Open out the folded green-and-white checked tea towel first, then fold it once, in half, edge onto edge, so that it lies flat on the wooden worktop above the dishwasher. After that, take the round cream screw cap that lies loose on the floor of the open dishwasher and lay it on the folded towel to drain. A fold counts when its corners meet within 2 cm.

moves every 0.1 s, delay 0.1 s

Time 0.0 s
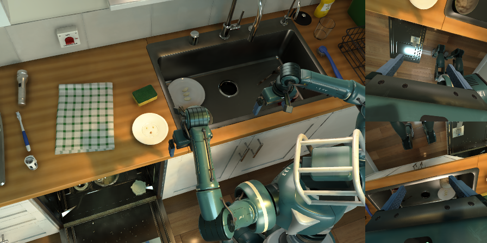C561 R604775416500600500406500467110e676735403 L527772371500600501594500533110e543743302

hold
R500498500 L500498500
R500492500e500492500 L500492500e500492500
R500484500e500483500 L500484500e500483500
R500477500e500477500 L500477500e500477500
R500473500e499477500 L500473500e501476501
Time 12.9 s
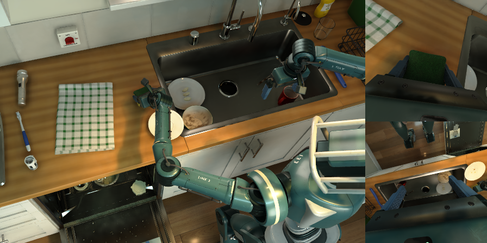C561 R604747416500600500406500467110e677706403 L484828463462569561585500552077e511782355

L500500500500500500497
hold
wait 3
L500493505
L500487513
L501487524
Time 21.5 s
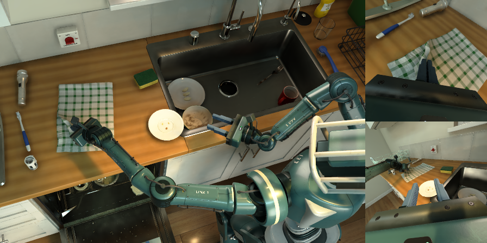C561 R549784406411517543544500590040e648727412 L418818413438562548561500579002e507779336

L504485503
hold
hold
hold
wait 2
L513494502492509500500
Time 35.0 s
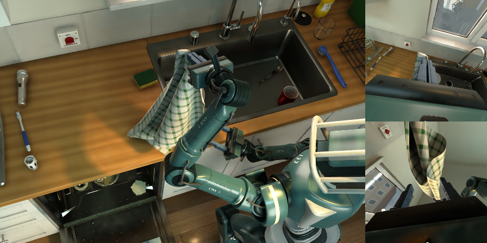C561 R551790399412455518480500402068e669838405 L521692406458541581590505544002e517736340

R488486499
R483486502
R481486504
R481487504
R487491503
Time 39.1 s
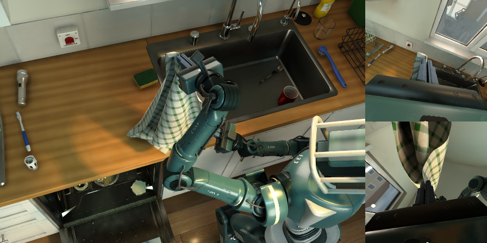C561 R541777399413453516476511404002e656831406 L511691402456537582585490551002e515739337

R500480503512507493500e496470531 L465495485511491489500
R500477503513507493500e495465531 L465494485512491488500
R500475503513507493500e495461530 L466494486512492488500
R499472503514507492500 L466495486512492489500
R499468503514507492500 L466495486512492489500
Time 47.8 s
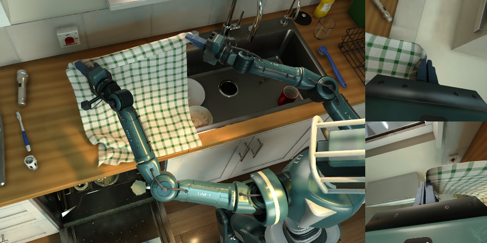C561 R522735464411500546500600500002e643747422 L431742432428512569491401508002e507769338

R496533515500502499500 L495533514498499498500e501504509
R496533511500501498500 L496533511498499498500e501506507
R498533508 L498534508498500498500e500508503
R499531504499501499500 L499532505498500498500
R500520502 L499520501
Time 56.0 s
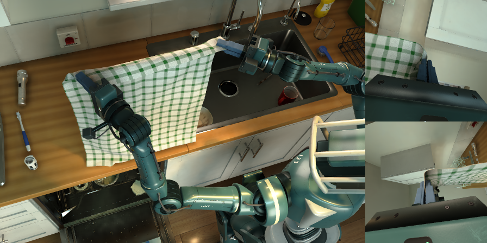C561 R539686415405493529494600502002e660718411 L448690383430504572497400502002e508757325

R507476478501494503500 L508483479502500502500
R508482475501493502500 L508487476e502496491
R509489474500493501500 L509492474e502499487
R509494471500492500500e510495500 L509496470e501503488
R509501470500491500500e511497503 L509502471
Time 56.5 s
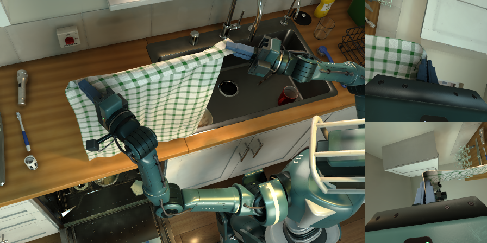C561 R543677404402490519490599502002e662715410 L452684373430501572499400500002e509755322

R508508473500491500500e511499506 L508508474
R507516480500493499500 L506515479
R505521485500496498500 L505521485
R502524493500497498500 L502524493
R499523500500498498500 L499523501
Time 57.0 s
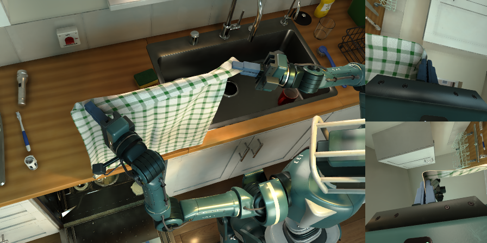C561 R547682392401491507491600501002e667715413 L456689360430501572499400500002e509762313

R497517512500503498500 L496517512
R495510520500507499500 L494511520
R492504526500510500500 L491504527
R490500531500510500500 L490500530499500499500
R490497533500509500500 L490498533
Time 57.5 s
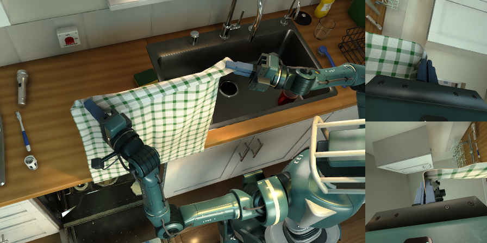C561 R544690400401493516493600501002e666718415 L453696368430501572499400501002e510767309

R491496533500508500500e492500495 L490496532499500499500
R491497530500508500500 L490496531
R491498528500507500500 L491497529
R492501527500506500500 L492502527499500499500
R493504526500505499500 L492505525
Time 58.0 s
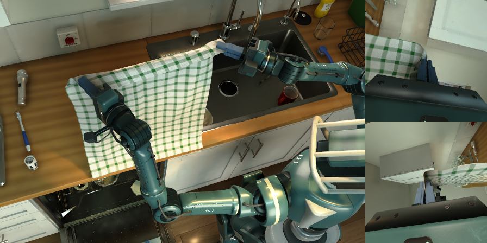C561 R538688416404493529494600502002e660718413 L448695384431504572497400502002e508761320

R493507524500504499500 L493507523
R493509520500503499500 L493509520
R496507513 L496507513499500499500
hold
hold
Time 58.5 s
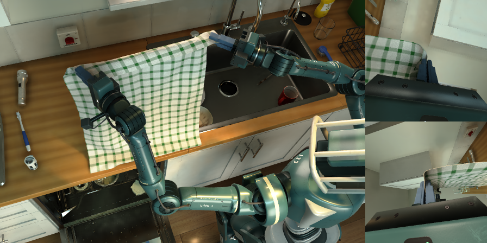C561 R535692426406495534495600502002e656722414 L444698394431506572496400504002e508760325

hold
L499500500
hold
hold
hold
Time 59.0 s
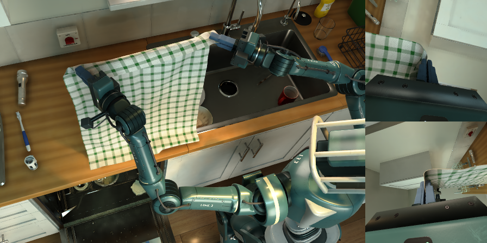C561 R535692426406495534495600502002e656722414 L444698394431506572496400504002e508759326

hold
hold
hold
hold
hold
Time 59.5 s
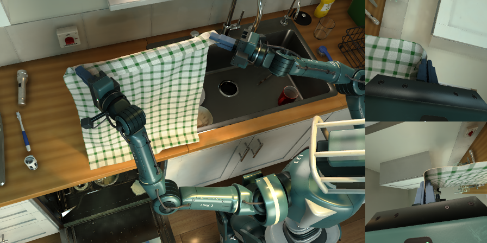C561 R535692426406495534495600502002e656722414 L444698394431506572496400504002e508759326

hold
hold
hold
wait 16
R503489491500499500500 L503489491501499501500
R505478483501498501500 L505478483e503490498
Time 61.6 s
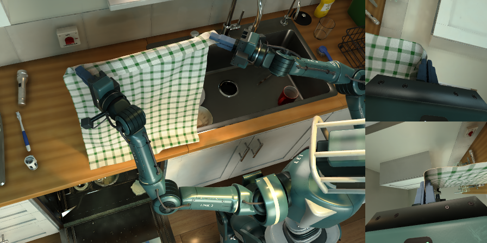C561 R535692426406495534495600502002e656722414 L444698394431506572496400504002e508759326

R508472477501497501500 L508472477501500501500e503486500
R508475477501497501500 L508474476501500501500
R507478477501496502500 L507478477502500501500
R507481476501495503500e506492493 L507480476502500501500
R508484475501494502500e508493495 L508484475502500502500
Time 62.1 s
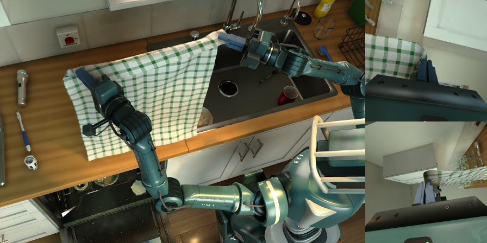C561 R539680415405492529493600503002e658717410 L448687384430503572498400502002e509754326

R509487475500494502500e508494497 L508487475
R508492476500493501500e508496501 L507492475
R507496475500493500500 L507495476
R507498477500493500500 L507498477
R507500478500493500500 L506500478
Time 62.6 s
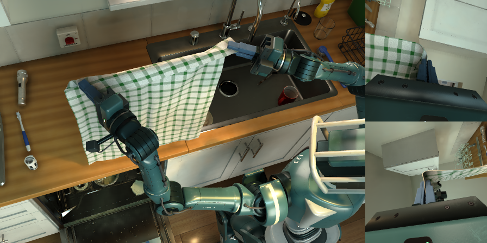C561 R544674401402490517490599502002e662715408 L453681370430501572499400500002e510753323

R506501481500493500500 L506501481
R505502483500494500500 L505502483
R505502486500495500500 L504502485
R505502488500496500500 L504502487
R503501492 L503501493501500500500
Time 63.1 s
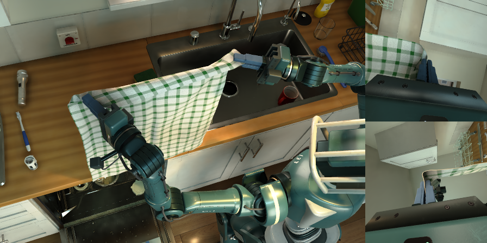C561 R547675393401490507490599501002e664715411 L456681361430501572499400500002e510755319

R501501497
L499501500
hold
hold
hold
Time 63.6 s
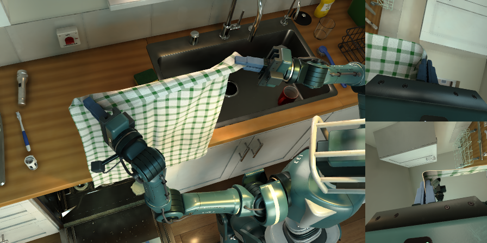C561 R547675391401490505490599500002e665715411 L457682359430500572500400500002e510756318

hold
hold
hold
hold
hold
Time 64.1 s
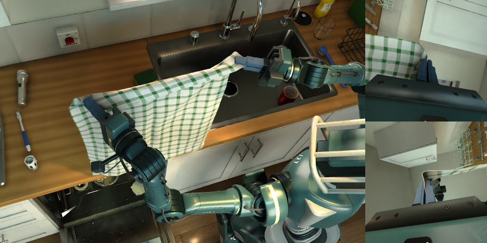C561 R547675391401490505490599500002e665715411 L457682359430500572500400500002e510756318

hold
hold
hold
hold
hold
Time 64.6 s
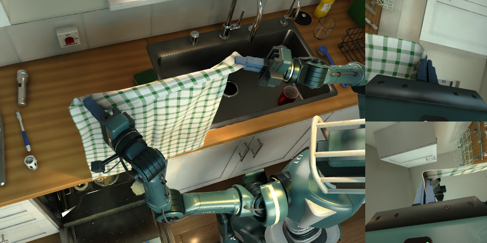C561 R547675391401490505490599500002e665715411 L457682359430500572500400500002e510756318

hold
hold
hold
hold
hold
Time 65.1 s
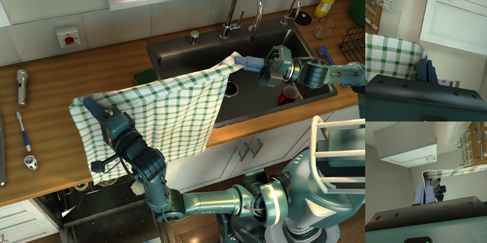C561 R547675391401490505490599500002e665715411 L457682359430500572500400500002e510755318

hold
hold
hold
hold
hold
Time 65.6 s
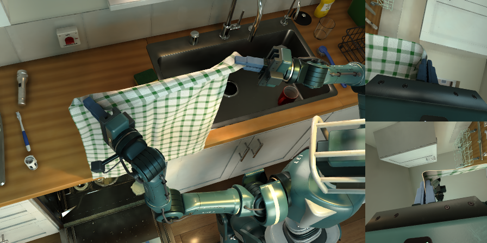C561 R547675391401490505490599500002e665715411 L457682359430500572500400500002e510755318

hold
hold
hold
hold
hold
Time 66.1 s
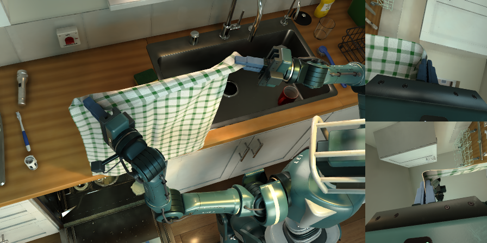C561 R547675391401490505490599500002e665715411 L457682359430500572500400500002e510755318

hold
hold
hold
hold
hold
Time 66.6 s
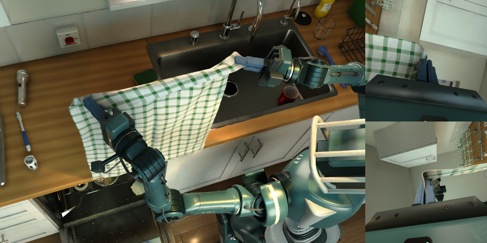C561 R547675391401490505490599500002e665715411 L457682359430500572500400500002e510755318

hold
hold
hold
hold
hold
hold
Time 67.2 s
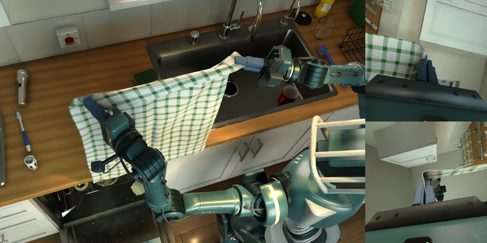C561 R547675391401490505490599500002e665715411 L457682359430500572500400500002e510755318

hold
hold
hold
hold
hold
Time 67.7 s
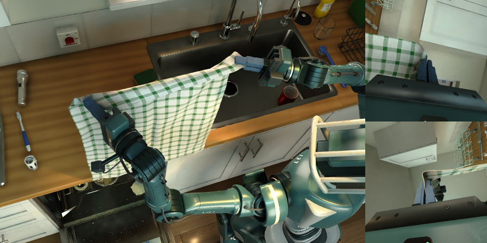C561 R547675391401490505490599500002e665715411 L457682359430500572500400500002e510755318

hold
hold
hold
hold
R501512498500499500500 L500511498
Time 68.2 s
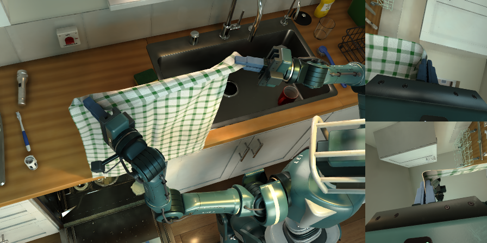C561 R547675391401490505490599500002e665715411 L457682359430500572500400500002e510755318

R501523497e508502508 L500523497
R501529498500500500500e508504509 L500529498
R500526500501501500500 L500528501499500499500
R499524505500502500500 L499524505
R498519511500502500500 L497519510499500499500
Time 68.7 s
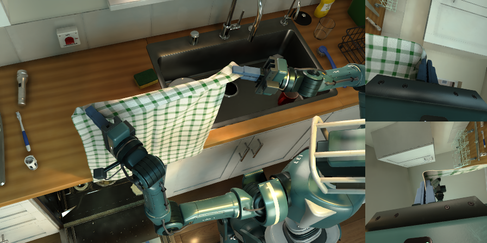C561 R547684390401490505490599500002e667717415 L457691358430500572500400500002e510765310

R496513516500503500500 L495514516499501499500
R494507519500504499500 L494508519499500499500
R493503522500504499500 L493503522499500499500
R493501523500504499500 L492500524
R493499525500505499500 L492499525
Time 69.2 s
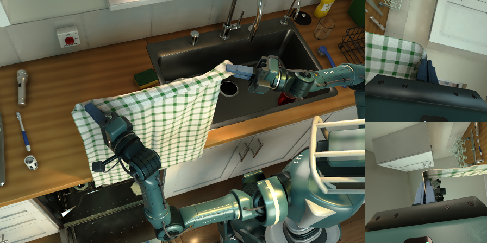C561 R545691398401490511491600501002e666720418 L454698366430503572497400502002e510767309

R493498524500505499500 L493498524
R493497522500505499500e495498495 L493497522499500500500
R494497522500505499500e495498495 L493497522499500499500
R494496521500505500500e494499495 L493497522
R494498521500505500500 L493498521e500492510
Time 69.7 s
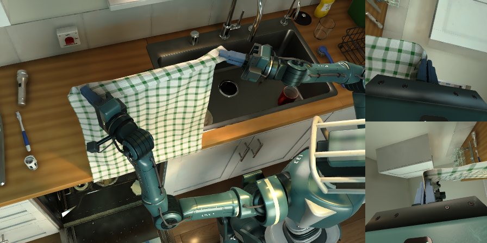C561 R541691409402492519492600501002e663720416 L450697377431504572497400503002e509763316

R494500520500505499500 L494500519
R494502519500505498500 L495502518500500500500
R495506517500505499500 L495506518
R495508516500505499500 L495507516
R497505510 L497505509
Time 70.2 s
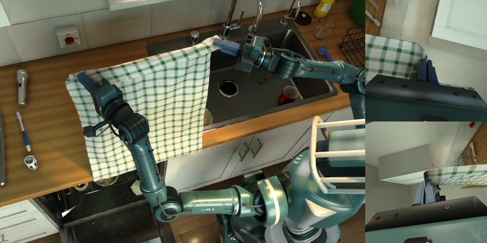C561 R537691420404494528494600502002e659721415 L446698389431505572496400504002e508760321

L499501503
hold
hold
hold
hold
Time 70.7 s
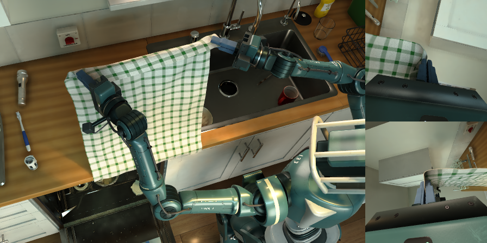C561 R536692423405494530495600502002e658721415 L445699391431505572496400504002e508760322

hold
hold
hold
hold
hold
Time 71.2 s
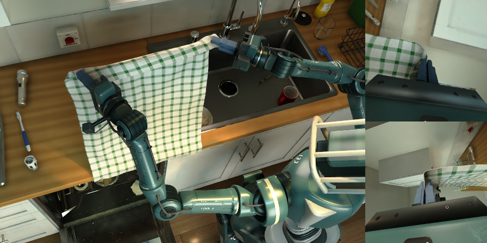C561 R536692423405494530495600502002e658721415 L445699391431505572496400504002e508760322

hold
hold
hold
hold
hold
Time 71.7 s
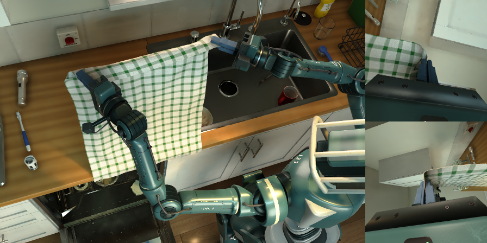C561 R536692423405494530495600502002e658721415 L445699391431505572496400504002e508760322

hold
hold
hold
hold
hold
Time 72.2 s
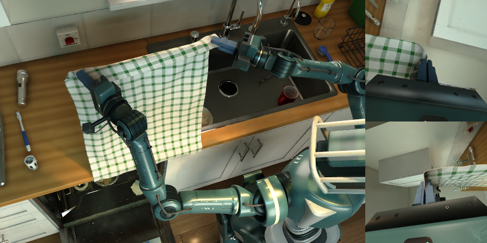C561 R536692423405494530495600502002e658721415 L445699391431505572496400504002e508760322

hold
hold
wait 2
R497506511500502500500 L496507511
R493513523500504500500 L493514523499500499500
R491518530500505500500 L491519530
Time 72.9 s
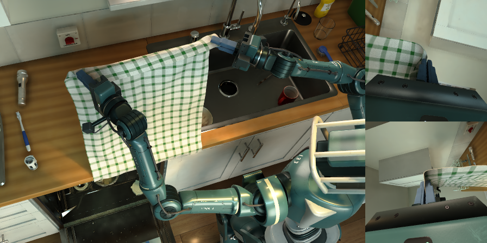C561 R536693424405494531495600502002e658722415 L445700392431505572496400503002e508761322

R491517529500505500500 L491518528
R492515526500505500500 L492516526500499500500
R492515525500505500500 L492515526499499499500
R493515526500504500500 L491515526
R493514525500503500500e490508500 L492514524499499499500
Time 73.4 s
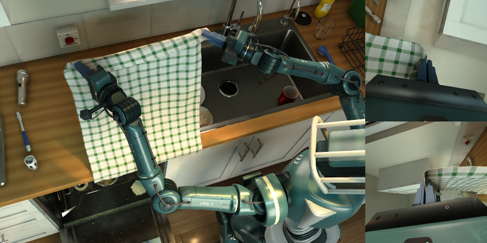C561 R531701437408495539495600502002e652728417 L441708406430507571495400505002e508761328

R493512523500503500500 L493512522
R493511522501503500500 L494512522499499499500e501495513
R494511521501503500500 L493511520
R495510519500502500500 L494509519500499500500
R495509517500502500500 L494510518499498500500
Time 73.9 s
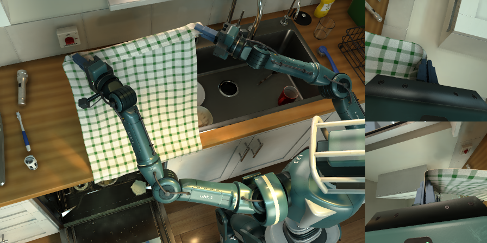C561 R526708451410494544495600503002e647733417 L436715419430510570493400506002e508760335

R495508517500502500500 L495509516
R497505511 L497506510500499499500
R499502504500501500500
hold
hold
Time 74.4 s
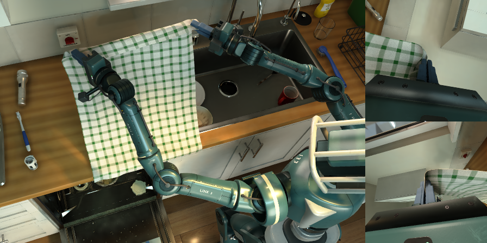C561 R524712457411494546495600502002e643737416 L434719425428511569492401507002e508759340

hold
hold
hold
hold
hold
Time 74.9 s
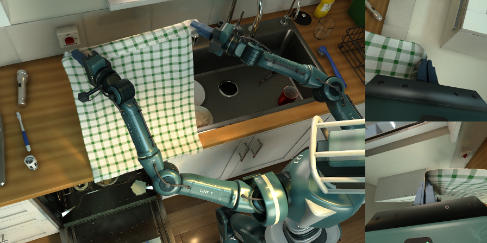C561 R524712457412495546495600502002e643737416 L434719425428511569492401507002e508759340

hold
hold
hold
hold
hold
